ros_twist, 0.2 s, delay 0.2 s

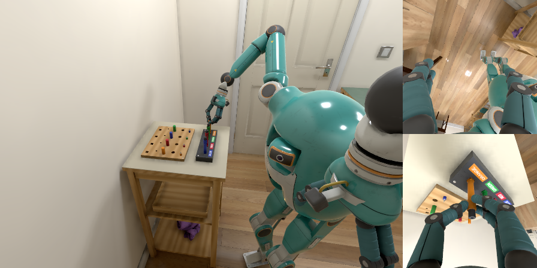R 266 -445 954, 45 20 -87, -41 91 0, 5, tips 0 -10 144, 12 11 146, -12 13 147. L 317 371 1203, 0 0 -100, 0 -100 0, 126, tips 0 75 145, 12 -74 147, -12 -74 147. Base. Camera 562 499 1525, -21 -81 -55, -97 26 -1

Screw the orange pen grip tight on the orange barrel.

right_twist: {linear: {x: 0.000, y: 0.000, z: 0.000}, angular: {x: 0.00, y: 0.00, z: 0.00}}
right_gripper: {position: 0.000}
right_thumb: {thumb_x: 0.000, thumb_y: -0.038, thumb_z: 0.032}
right_index: {index_x: 0.000, index_y: 0.031, index_z: 0.024}
right_middle: {middle_x: 0.000, middle_y: 0.038, middle_z: 0.027}
left_twist: {linear: {x: 0.000, y: 0.000, z: 0.000}, angular: {x: 0.00, y: 0.00, z: 0.00}}
left_gripper: {position: 0.126}
left_thumb: {thumb_x: 0.000, thumb_y: 0.000, thumb_z: 0.000}
left_index: {index_x: 0.000, index_y: 0.000, index_z: 0.000}
left_middle: {middle_x: 0.000, middle_y: 0.000, middle_z: 0.000}
cmd_vel: {linear: {x: 0.000, y: 0.000}, angular: {z: 0.00}}
